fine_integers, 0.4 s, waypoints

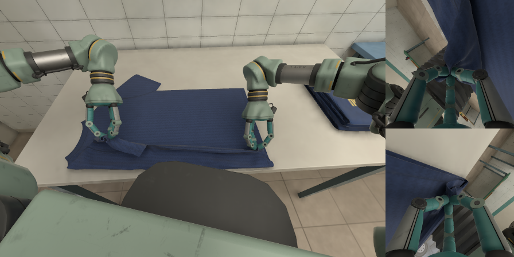R 384 -143 35, -69 -18 -70, -67 -18 71, 2, tips 0 -10 143, 7 3 143, -8 2 143. L 293 315 99, -72 -19 -67, 65 17 -74, 2, tips 0 9 143, 8 -4 143, -8 -3 143. Base. Head 11 54. Camera 97 16 490, 57 11 -82, 20 -98 0
38443,-14294,3536,19362,-14845,-6304,174,0,-1004,14348,730,330,14251,-830,209,14272,29299,31522,9884,-15200,-19719,8747,174,0,935,14336,775,-445,14308,-793,-252,14315,0,0,0,1993,9484

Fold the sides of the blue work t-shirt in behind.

38456,-14293,3533,19361,-14841,-6305,836,0,538,13423,-1336,-790,12788,1278,-723,12738,31390,32051,5112,-15174,-19670,8794,900,0,-663,13355,-1313,765,12763,1330,788,12703,9,14,-2,1984,9480
